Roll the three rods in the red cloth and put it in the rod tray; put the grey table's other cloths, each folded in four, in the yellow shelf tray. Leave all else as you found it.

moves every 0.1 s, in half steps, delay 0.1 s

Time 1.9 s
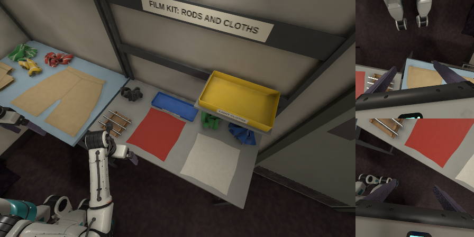C561 R433694301500600500599500489128e437652230 L313687336500600500401500511128e241632319

hold
B500500498
B501500493
B503500486
B505500478
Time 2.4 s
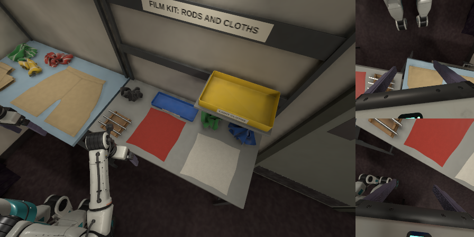C561 R434694299500600500599500488128e437652229 L315687336500600500401500512128e242632320

B506500471
R502500498 L502500500 B506500465
B507500459
B509499452
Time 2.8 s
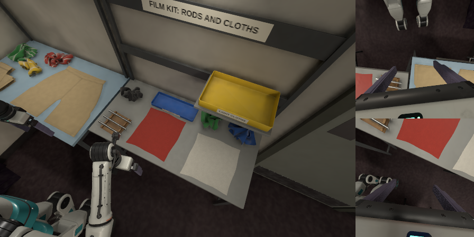C561 R440694288500600500598500478128e437653220 L326687337500600500402500522128e250632327

B511499446
B512499441
B512500437
R500500498 B512499432
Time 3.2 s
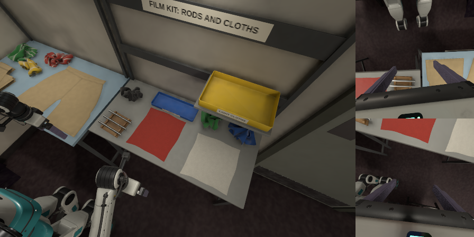C561 R450694268500600500593500462128e435653202 L345687335500600500407500538128e268632338

L502500500 B513499428
B514499424
B515499422
B516499420
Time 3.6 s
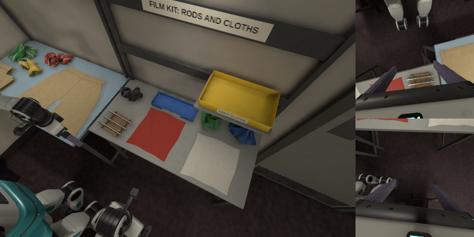C561 R456694238500600500582500442128e427653178 L370687327500600500418500558128e295632347

B516499418
B516499417
R500500498 B515499417
B515499417
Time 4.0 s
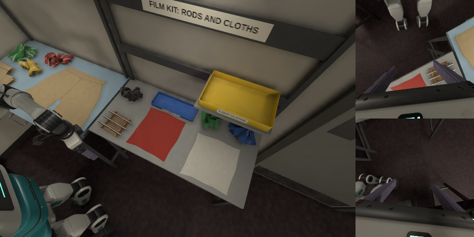C561 R456694205500600500565500424128e413653154 L394687313500600500435500576128e326632351

B515499418
B516499420
B515499422
B514499425
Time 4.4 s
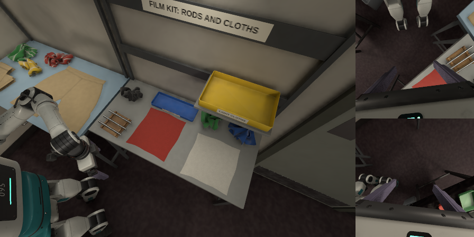C561 R447694173500600500544500410128e392653135 L414687293500600500456500590128e358632347

B514499428
R500500500 B513499432
B512499437
B511499442
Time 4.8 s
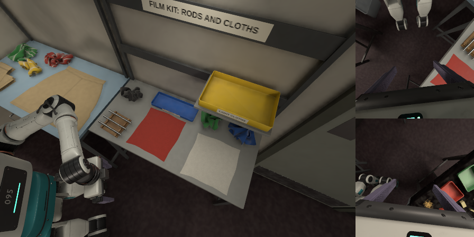C561 R433694148500600500523500403128e371653122 L427687273500600500476500597128e384632336

B510499446
R500500502 B509500452
L498500502 B508500459
B507500465
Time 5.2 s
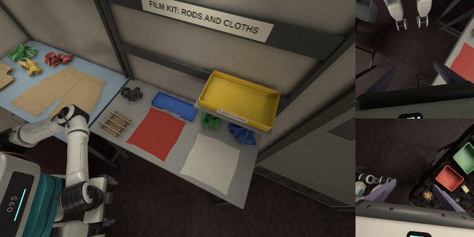C561 R420694132500600500508500400128e353653116 L433687256500600500492500600128e402632325

B505500471
R502500500 B504500479
B503500486
R502500502 L500500502 B501500493
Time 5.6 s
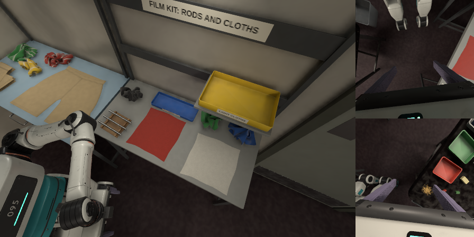C561 R413694125500600500500500400128e344653114 L435687247500600500500500600128e411632318

B503500498
B510500500
B521500500
B532500500
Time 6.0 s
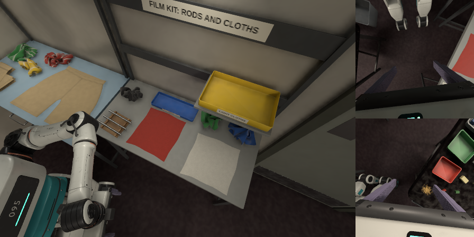C561 R415694125500600500499500400128e344653113 L438687247500600500501500600128e413632317

B541500500
B549500500
B556500500
B561500500
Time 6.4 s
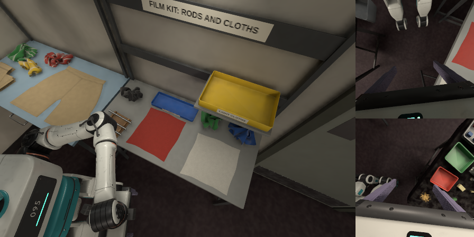C561 R434694124500600500499500400128e361653113 L457687247500600500501500600128e430632317

B564500500
B566500500
B567500500
B565500499
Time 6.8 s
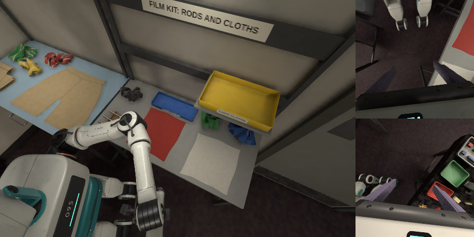C561 R463694124500600500499500400128e389653113 L486687246500600500501500600128e458632317

B562500499
B557500500
B551500500
B544500500
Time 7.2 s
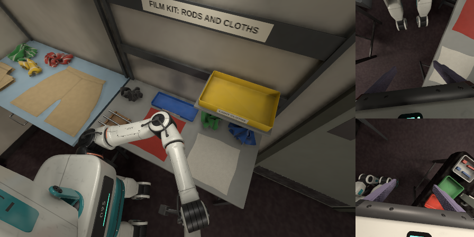C561 R489694124500600500499500400128e417652113 L513687246500600500501500600128e486632316

B536500500
B526500500
B515500500
B506500501
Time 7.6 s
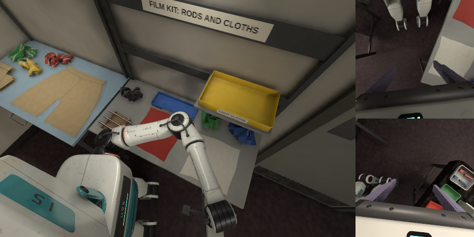C561 R504694124500600500499500400128e433652113 L527687246500600500501500600128e503632316

B501500505
B501500513
B503500522
R502500502 B504500531
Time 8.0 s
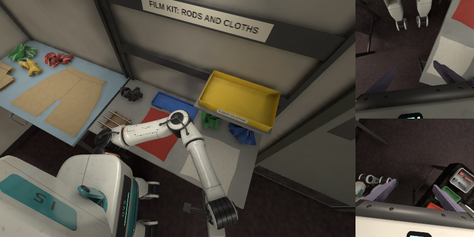C561 R508694126500600500502500400128e437653113 L528687249500600500498500600128e503632318

R502500502 L502500502 B505500539
L500500502 B506500547
R500500502 B507500554
R502500502 B508500560
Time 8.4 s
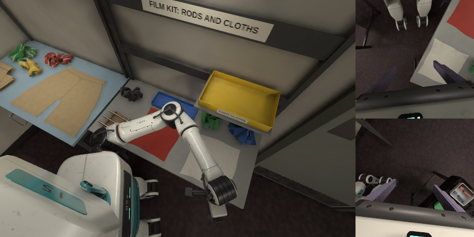C561 R525694139500600500514500401128e455652116 L529687263500600500486500599128e497632327

L498500502 B509501565
B509501570
B509501574
L500500500 B509500577
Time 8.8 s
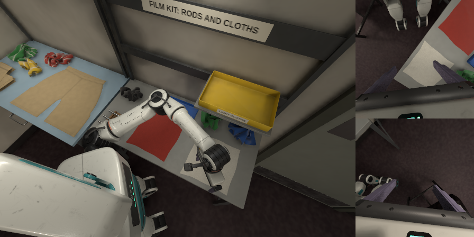C561 R550694164500600500534500406128e485652127 L528687287500600500466500594128e483632342

R500500502 B510500580
B510501581
B510501581
B510501580
